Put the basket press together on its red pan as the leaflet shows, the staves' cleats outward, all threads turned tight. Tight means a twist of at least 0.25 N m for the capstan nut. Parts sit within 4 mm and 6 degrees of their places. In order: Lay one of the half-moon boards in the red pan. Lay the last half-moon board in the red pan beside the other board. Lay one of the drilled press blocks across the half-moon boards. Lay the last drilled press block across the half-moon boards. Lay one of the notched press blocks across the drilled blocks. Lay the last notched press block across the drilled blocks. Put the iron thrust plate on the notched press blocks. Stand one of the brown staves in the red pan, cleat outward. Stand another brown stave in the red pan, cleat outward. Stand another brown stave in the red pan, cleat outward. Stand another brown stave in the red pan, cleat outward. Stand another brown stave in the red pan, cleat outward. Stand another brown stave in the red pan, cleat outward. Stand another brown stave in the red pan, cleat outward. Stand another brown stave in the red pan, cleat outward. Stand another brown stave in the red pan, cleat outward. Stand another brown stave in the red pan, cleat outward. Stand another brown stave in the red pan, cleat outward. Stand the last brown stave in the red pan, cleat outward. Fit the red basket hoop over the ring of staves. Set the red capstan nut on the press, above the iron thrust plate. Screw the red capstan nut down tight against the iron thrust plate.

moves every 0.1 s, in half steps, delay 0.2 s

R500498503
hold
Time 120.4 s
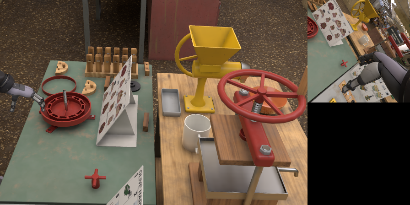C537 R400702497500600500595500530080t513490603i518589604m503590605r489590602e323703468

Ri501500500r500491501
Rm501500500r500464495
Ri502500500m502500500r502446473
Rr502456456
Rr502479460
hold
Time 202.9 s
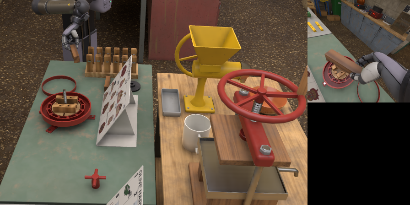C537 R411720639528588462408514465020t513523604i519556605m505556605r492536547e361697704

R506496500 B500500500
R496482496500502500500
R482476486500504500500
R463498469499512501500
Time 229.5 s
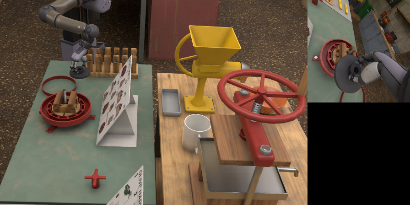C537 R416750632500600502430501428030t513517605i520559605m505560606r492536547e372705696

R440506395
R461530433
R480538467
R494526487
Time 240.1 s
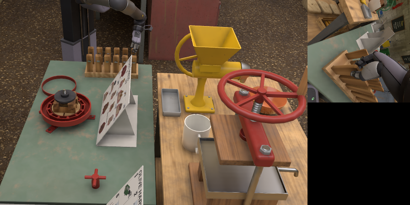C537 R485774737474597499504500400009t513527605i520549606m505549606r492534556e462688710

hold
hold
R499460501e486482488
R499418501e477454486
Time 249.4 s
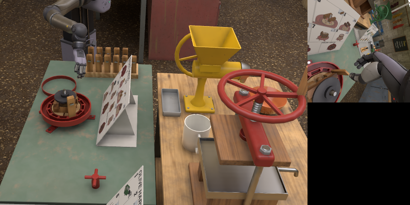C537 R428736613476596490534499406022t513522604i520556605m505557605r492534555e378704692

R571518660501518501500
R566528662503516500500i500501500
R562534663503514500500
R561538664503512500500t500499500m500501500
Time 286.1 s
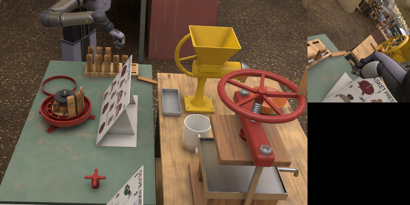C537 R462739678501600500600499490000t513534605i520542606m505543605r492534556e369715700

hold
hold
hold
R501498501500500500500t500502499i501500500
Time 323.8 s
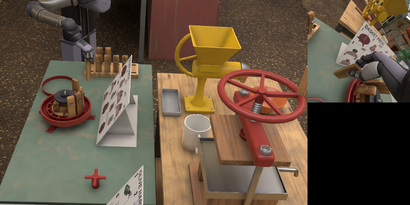C537 R425752661500600502579501438009t513528605i520550605m506550605r492534554e350710719

R502470404496636501500
R501466412496638501500
R499462419496638504500
R501460424496638504500
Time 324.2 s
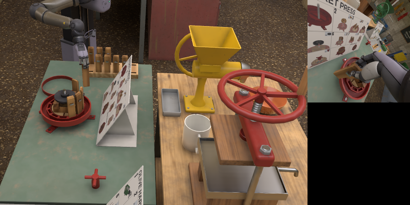C537 R425749645500600502524502403009t513528605i520550605m506550605r492534554e357708709

R500460429497634506500
R500464435498626504500
R501478450498600504500
R501494469498568504500
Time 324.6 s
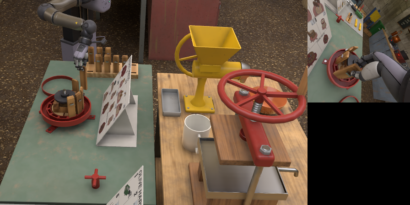C537 R425743630501600501441502419009t513528605i520550605m506550605r492534554e378699692

R501502486497536503500
hold
R499500501499506501500
hold
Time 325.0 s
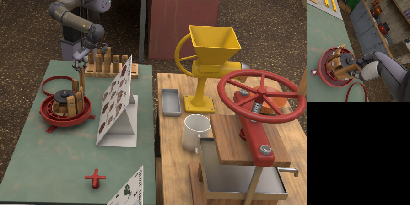C537 R425742624500600500415500447009t513528605i520550605m506550605r492534554e388695688

hold
hold
hold
R493532498501498499500
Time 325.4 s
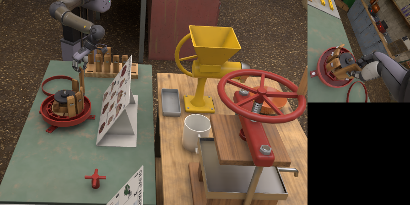C537 R425742624500600500414500448009t513528605i520550605m506550605r492534554e388695688

R486566494
R486590494502500496500
R492586497500500497500
R497558500
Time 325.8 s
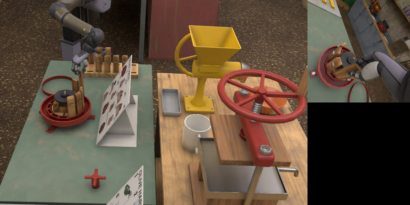C537 R423748623500600501415501448009t513528605i520550605m506550605r492534554e388696688

R500530503
R500512503
R500506503
R501508501
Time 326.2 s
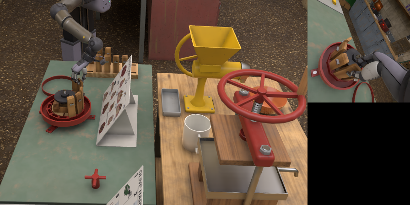C537 R423758623501600501415502448009t513528605i520550605m506550605r492534554e389697688

R501510501
R501512501
R500512503
hold
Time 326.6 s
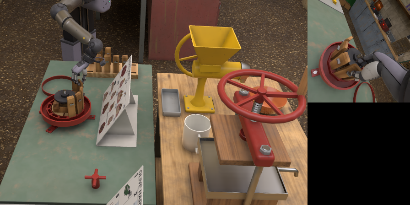C537 R423760623501600501415502448009t513528605i520550605m506550605r492534554e390697687

hold
hold
hold
R501510501
R501518501
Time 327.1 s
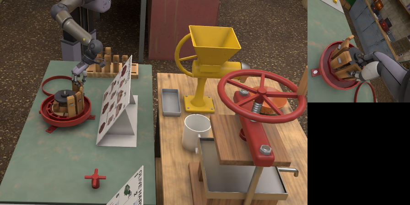C537 R423761623501600501415502448009t513528605i520550605m506550605r492534554e390697687

R500518503
R500510503t500502499
Rt500501500i500499500m500499500
Rt500499500i500501500m500501500
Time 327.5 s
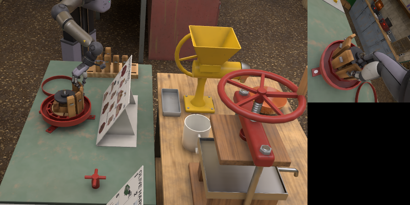C537 R423764623501600501415502448009t513528605i520550605m506550605r492534554e391698687

Rt500498500i500503500m500503500
Rt500497500i500504500m500504500
Rt500495500i500505500m500505500
Rt500495500m500504500r500500501
hold
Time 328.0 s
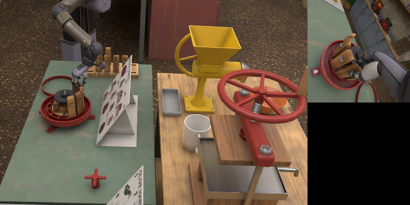C537 R423764623501600501415502448015t513526605i520553605m506553605r492534554e391698687

Rt500499500
Rr500500501
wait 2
R501460501
R501420501500498500500
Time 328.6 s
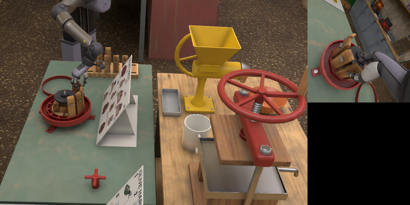C537 R423764623501600501415502448022t513522605i520556605m506557605r492534555e391698687

R503386506500486500500
R504378513500466500500
R506400524500434500500
R508428536500402500500
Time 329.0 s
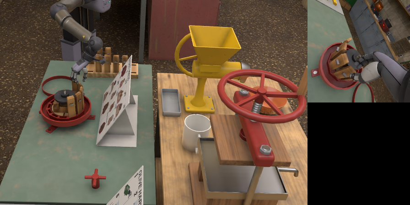C537 R423752623502600501417502445022t513522605i520556605m506557605r492534555e386697689

R511462544500380500500
R517482552499370501500e404540558
R525498563499368501500
R538504577499368501500
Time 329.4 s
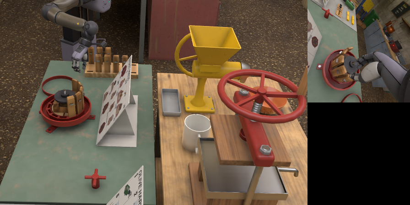C537 R424741629501600502457502410022t513522605i520556605m506557605r492534555e371703696

R550508590500368500500
R561512602500366497500
R568514614500366497500
R575516621500366497500
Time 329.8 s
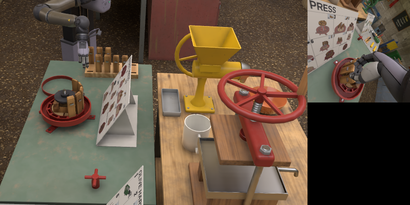C537 R430742641499600501530502405022t513522605i520556605m506557605r492534555e360707705

R582518628501366499500
R586522633501366499500
R586522633503366497500
R585524631503366497500
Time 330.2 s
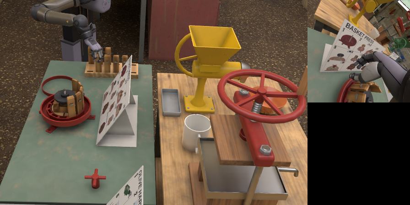C537 R442745660498600500587502451022t513522605i520556605m506557605r492534555e359708707

R579524625503366497500
R575526618503366500500
R570528609503366500500
R565530603503366500500
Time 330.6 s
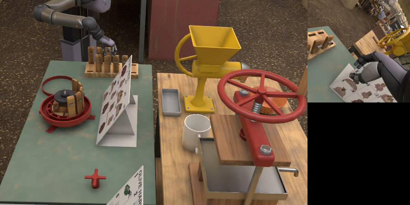C537 R454748678499600499599501515022t513522605i520556605m506557605r492534555e364706701

R558532593503368500500
R553534587503368500500
R549534583501368499500
R546534577501372499500
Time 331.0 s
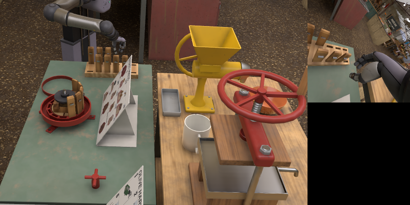C537 R466754697499600499553501585022t513522605i520556605m506557605r492534555e389696688

R539528567501388499500
R530522554503412500500
R518512535501444499500
R508506517
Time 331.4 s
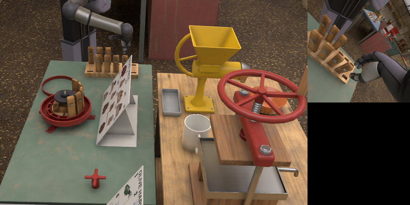C537 R474759709500600499487501599022t513522605i520556605m506557605r492534555e413691685

hold
R500500503500498500500
hold
hold
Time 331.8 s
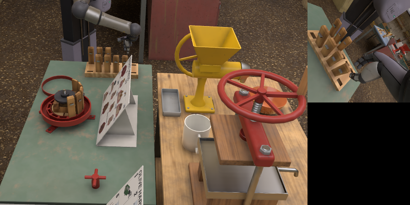C537 R476760711500600500469500595022t513522605i520556605m506557605r492534555e417691686

B497500495
R499498501 B489501482
B479503464
B470504448
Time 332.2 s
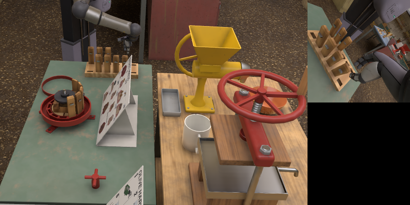C537 R475761711500600500470500595022t513522605i520556605m506557605r492534555e414691686

B464505440
B463505439
B468504446
B477503460
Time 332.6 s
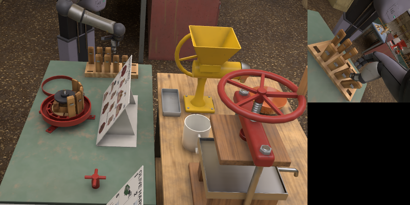C537 R449760711500600500485500599022t513522605i520556605m506557605r492534555e384691696

B488502479
hold
hold
hold
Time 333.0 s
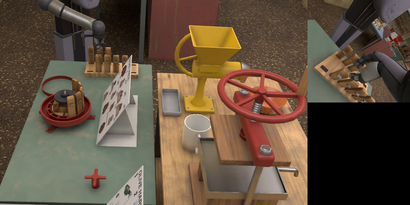C537 R433760713500600500495500600022t513522605i520556605m506557605r492534555e371691703

hold
hold
hold
hold
